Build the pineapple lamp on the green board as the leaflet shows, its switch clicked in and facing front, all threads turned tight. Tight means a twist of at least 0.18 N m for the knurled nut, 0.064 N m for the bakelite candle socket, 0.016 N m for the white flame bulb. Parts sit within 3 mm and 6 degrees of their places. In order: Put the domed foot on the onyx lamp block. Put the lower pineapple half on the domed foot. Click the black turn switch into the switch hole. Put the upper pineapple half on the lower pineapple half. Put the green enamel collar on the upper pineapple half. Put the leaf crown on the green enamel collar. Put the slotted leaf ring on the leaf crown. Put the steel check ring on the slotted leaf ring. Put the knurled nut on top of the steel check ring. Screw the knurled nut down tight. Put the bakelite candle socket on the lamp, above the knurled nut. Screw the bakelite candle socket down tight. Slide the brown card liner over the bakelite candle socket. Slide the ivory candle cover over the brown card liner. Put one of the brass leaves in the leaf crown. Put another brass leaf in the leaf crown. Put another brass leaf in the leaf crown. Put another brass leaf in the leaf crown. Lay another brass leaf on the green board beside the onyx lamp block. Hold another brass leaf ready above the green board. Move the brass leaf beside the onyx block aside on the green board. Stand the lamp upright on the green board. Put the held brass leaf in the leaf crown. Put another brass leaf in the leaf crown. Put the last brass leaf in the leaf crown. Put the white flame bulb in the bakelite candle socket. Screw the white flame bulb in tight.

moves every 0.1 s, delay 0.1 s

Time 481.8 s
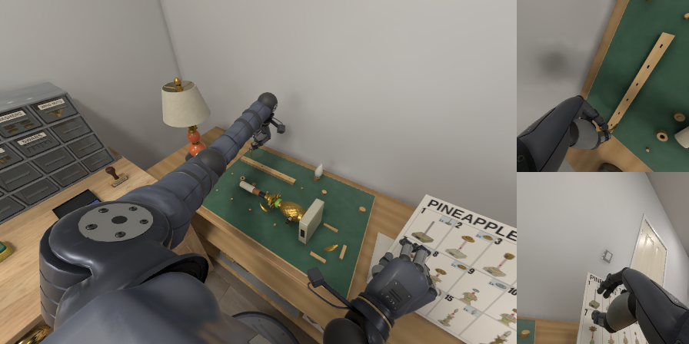C545 R578600294562545564548414515030t515524625i524569625m506569625r490540567l479539560e584625199 L496622415437577488442442443000t514461625i516445626m507457571r490460564l479460558e467586348

L516486458499534501500
L515487460498534501500
L514488462498534501500
L514488463499534501500e479499499
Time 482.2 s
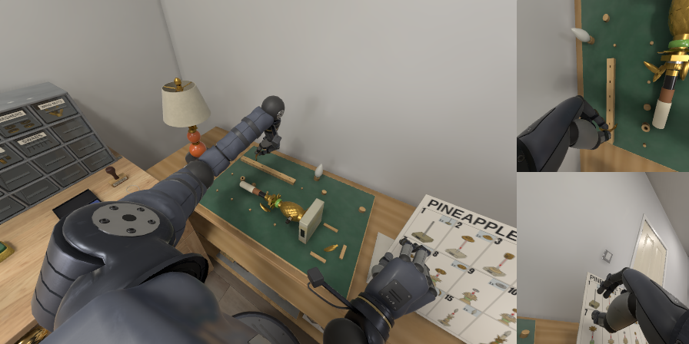C545 R578600294562545564548414515030t515524625i524569625m506569625r490540567l479539560e585625199 L503616399438576520422441478000t514461625i516445626m507457571r490460564l479460558e457594344

L513487464499534501500e474487505
L512487464499534501500e473479508
L512488463499534501500e478481506
L512488463499534500500e483484504
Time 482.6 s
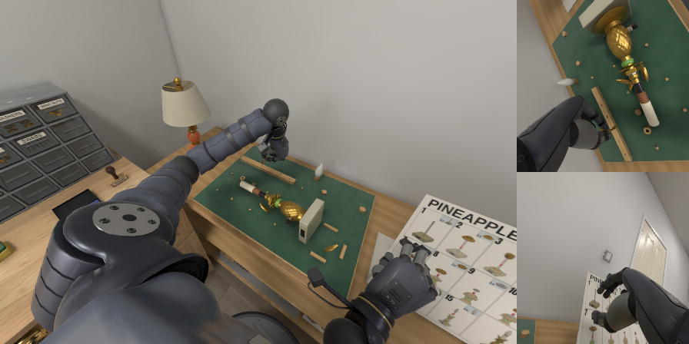C545 R578600294562545564548413515030t515524625i524569625m506569625r490540567l479539560e585625199 L509610384454574548422440519000t514461625i516445626m507457571r490460564l479460558e447589346

L512488464499534500500e487487503
L511488465499534501500e493490503
L512488465499535501500
L512487466499535500500
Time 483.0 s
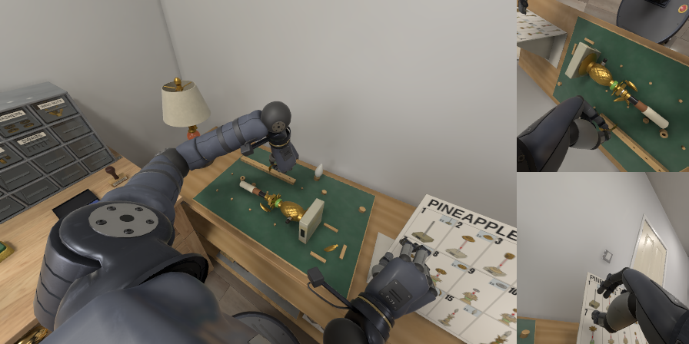C545 R578600294562545564548413515030t515524625i524569625m506569625r490540567l479539560e585625200 L515605369483574565442439554000t514461625i516445626m507457571r490460564l479460558e441584347

L512487467500534500500e498486505
L512487467500534500500
L511487467500534500500
L512488468500534500500e508494504
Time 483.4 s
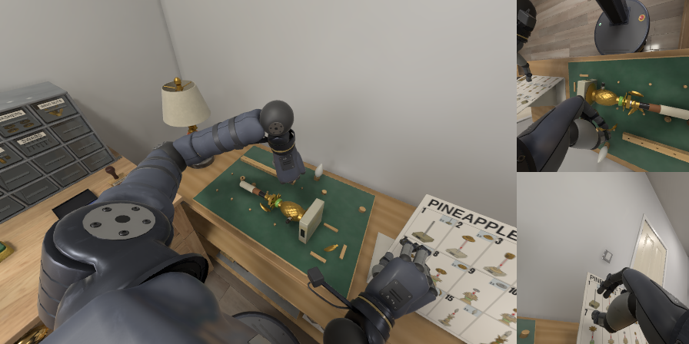C545 R578600294562545564548413514030t515524625i524569625m506569625r490540567l479539560e585625200 L522599354517574565477438575000t514461625i516445626m507457571r490460564l479460558e441580349

L513488469500534500500e508487506
L513487468500534500500e512488506
L512487468500534500500e515490506
L513487467500534500500e517487507
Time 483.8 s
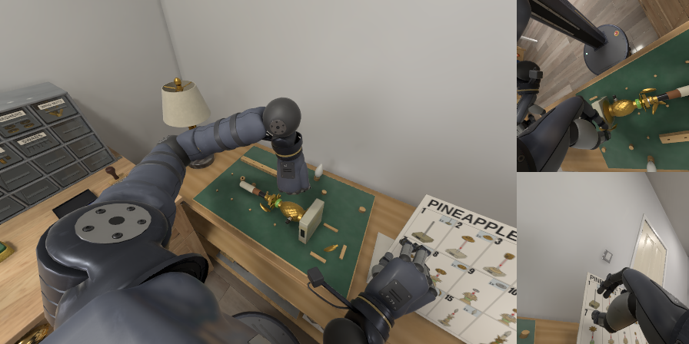C545 R578600294562545564548414514030t515524625i524569625m506569625r490540567l479539560e585625199 L527595342544573552512438577000t514461625i516445626m507457571r490460564l479460558e445576351

L516486465500534500500e525485507
L518486461500531500500e530483507
L520488460500524500500e536487505
L520493464500516500500e537494502
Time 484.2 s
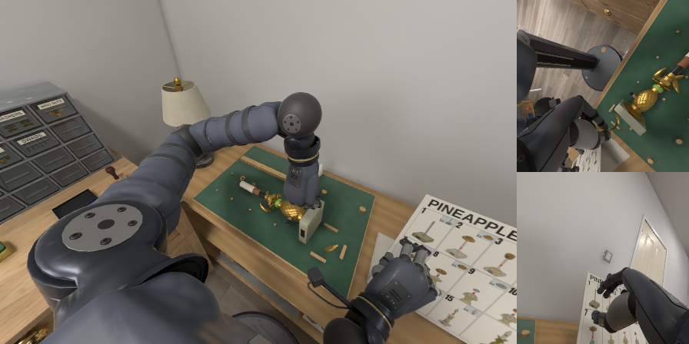C545 R578600294562545564548413514030t515524625i524569625m506569625r490540567l479539560e585626199 L536588323564573523550437560000t514461625i516445626m507457571r490460564l479460558e455570354

L517504476500508500500
L513512489500503500500
L508513498
L504510502
